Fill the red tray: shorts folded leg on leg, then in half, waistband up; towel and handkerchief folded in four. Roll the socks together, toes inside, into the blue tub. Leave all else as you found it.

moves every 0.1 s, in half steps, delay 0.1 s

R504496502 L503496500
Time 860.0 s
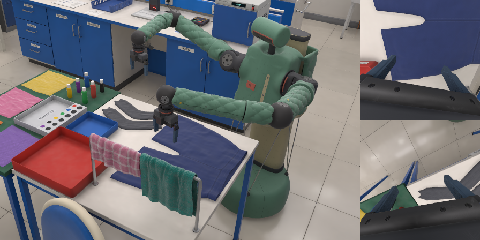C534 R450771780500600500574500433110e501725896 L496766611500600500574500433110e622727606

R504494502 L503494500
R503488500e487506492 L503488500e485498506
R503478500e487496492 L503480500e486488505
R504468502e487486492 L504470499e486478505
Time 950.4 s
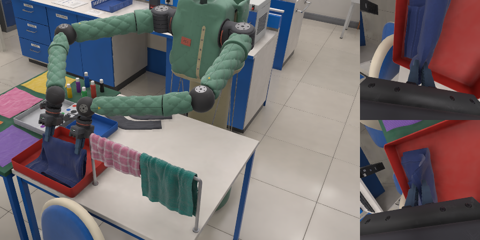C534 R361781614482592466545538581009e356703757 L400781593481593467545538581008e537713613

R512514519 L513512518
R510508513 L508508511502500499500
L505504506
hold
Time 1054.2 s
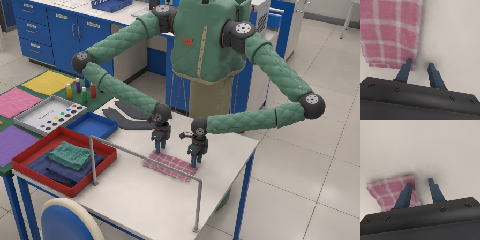C534 R489808638498600496550505586040e387721705 L534808613498600497559504581040e657720618

R502484506499512498500 L501484504502512499500
R502478506497512500500 L501478502500512500500
R502472503497512500500 L500472500497512500500
R503468500498512501500 L500466500499512498500
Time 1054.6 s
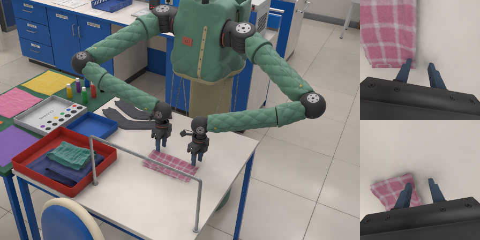C534 R490804639498600495558505581040e387720706 L534804613498600497566503575040e657718618

R502466503498510501500e504488492 L500464500500512500500
R504464502498510501500e501484492 L500464500500510500500
R503466500497508500500e501488494 L503466500500508500500
R501472502499506498500e502492496 L501472502500506500500
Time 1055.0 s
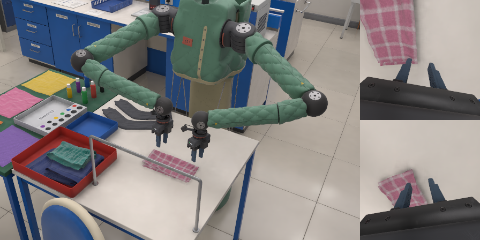C534 R491797639497600494563507577040e386717705 L535798613498600497572503570040e659715618

R500480503500504500500 L500478500500504500500
R500490503
R500494503500502500500
L500498503
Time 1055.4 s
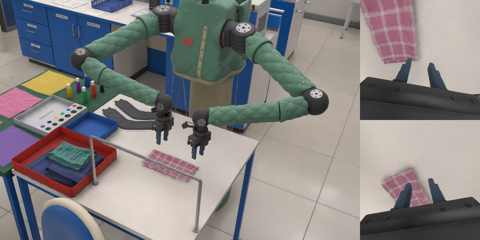C534 R491795639497600494565507576040e386715705 L535795612498600498573503568040e659714618

R500498503
hold
hold
R501496502498504501500 L499494498500506500500
R503494500497510500500 L498490491502510499500
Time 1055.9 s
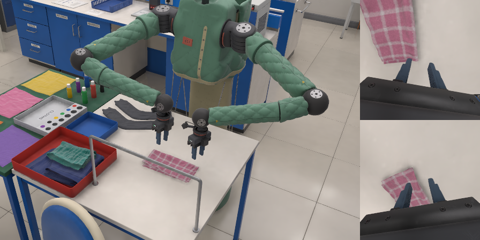C534 R491795638496600494566507575040e386716704 L535795612498600498574503567040e659714618

R506490498497516500500 L500488483504516499500
R509488498496522501500 L498486477506522498500e487488490
R512486496496526501500 L497484472507528500500
R514488495494530499500 L495484469507532500500
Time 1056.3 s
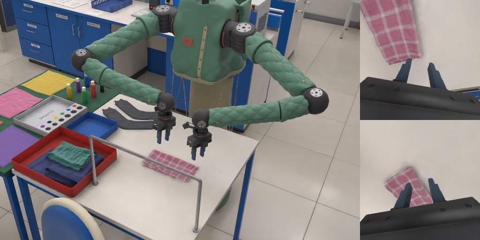C534 R493793637495600492577509563040e388717703 L534793607499600502584500555040e658712617

R517488492493534500500 L496486468507534500500
R520490493493534500500 L495488469509536498500
R520490493494532499500 L494490472509534498500
R521492492494532499500 L491492474509534498500
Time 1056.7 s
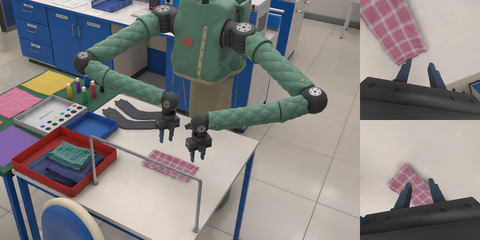C534 R497791635493599489591511540040e391719701 L533791599501600510596496529040e655711615

R523494491493534500500e526512478 L489494476509534498500
R523494491494534502500 L491494477507534500500
R523494491496532501500 L491494477508534501500
R524496489494532499500 L489496478510534500500e461500481
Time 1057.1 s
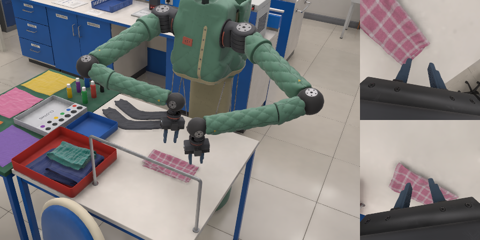C534 R502791633489599487597513519040e396722696 L531790594504599515600495507040e650711613

R526498485490534500500 L486500481511532502500
R525500484487534500500 L487502482512532503500
R527502480487532500500 L486508485512532503500
R528502474489532498500 L485512486512530503500
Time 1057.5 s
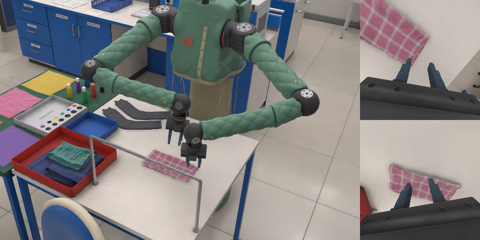C534 R508791628486598483599513493040e402726692 L528792590507597523598498482040e644711610

R527504470489534498500e541518475 L482518489514530505500
R526506468489532498500e542520476 L480520490512530506500
R526504471490528500500e541520477 L484518492511526504500
R524506475490526500500 L484516495510524503500
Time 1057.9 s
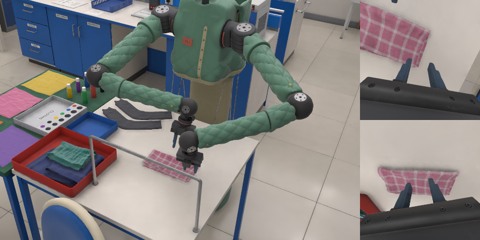C534 R513793621482596480594511469040e410730688 L525796587509595530592504461040e637714608

R516502481493520500500 L488512497507518502500
R510500487494512499500 L490506500504512502500
R506498495497506500500 L496502501
hold
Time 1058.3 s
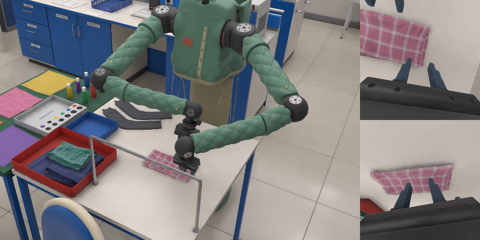C534 R516794618480595478591510459040e414732685 L523799586511594533588507453040e634716607

R500498503
hold
hold
R506498498497500500500
R512498493 L501498504
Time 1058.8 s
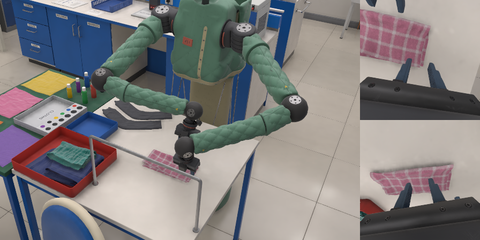C534 R516794617480595477591509459040e415733685 L523799586511594533588507453040e634716607

R522498489497502500500 L499498506
R525500484496504501500 L499500506
R530504480496504501500 L499502506502502499500
R532508479496504501500e542506479 L499506506
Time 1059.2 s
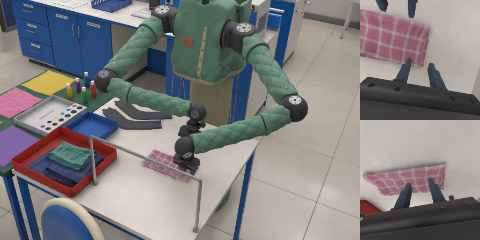C534 R522795614479595476590509456040e421734682 L523799587511594533588507453040e634717607

R530512480496504501500 L498508504
R528514481493506500500 L499508506500500500503
R524518485493506500500 L499510506
R520518487494504499500 L499510506
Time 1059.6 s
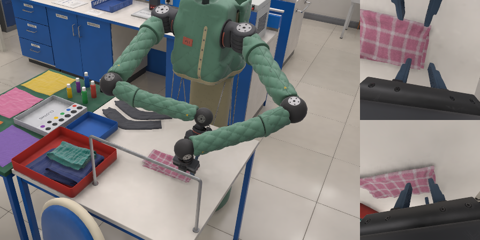C534 R528799609477594473588508452040e428736679 L523802587511593534588507452043e633718608

R517522490 L500512503502500499500
R514524489497502500500 L500514503
R510524493 L501514504
R506524495e519510496 L501514504
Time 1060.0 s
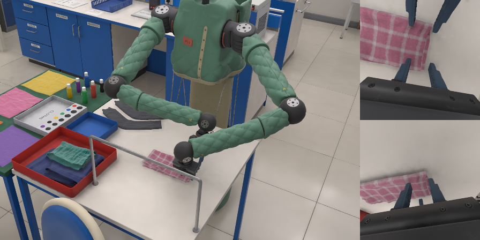C534 R531804606477593472587506451040e432739678 L523806587512593535588507452043e632719608

R503520498 L501512504
R502512499 L500506503
hold
R500500503 L498498504
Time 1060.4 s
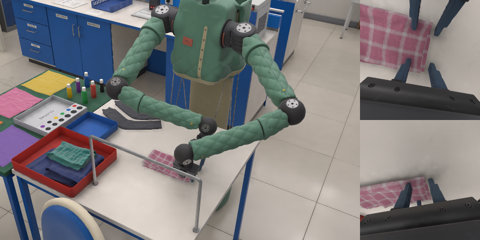C534 R532808605477593471587506451040e433740678 L523808587512593535588507452043e632720608

hold
hold
hold
R500500503 L500498503
R498502501 L500500503
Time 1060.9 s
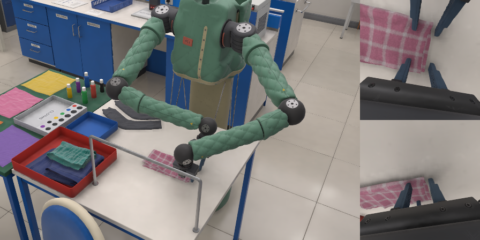C534 R532808605477593471587506451040e433740678 L523808588512593535588507452043e632721608

R498502501 L500500503
R498502501 L500500503
R497502500500500500503
R497502500500500500503 L500500503
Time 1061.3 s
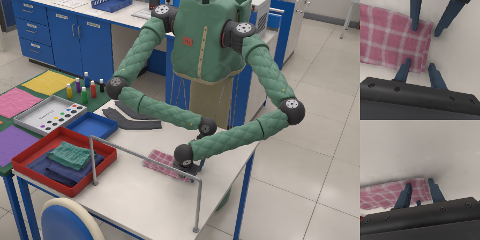C534 R532809605478593471587506451040e433741679 L523809588512593535588507452043e632721608

R497502500498500501503
R497502500500500503497 L501502504500500500495
R497502502 L499502506
R494504502500502500490 L496502505500500500490
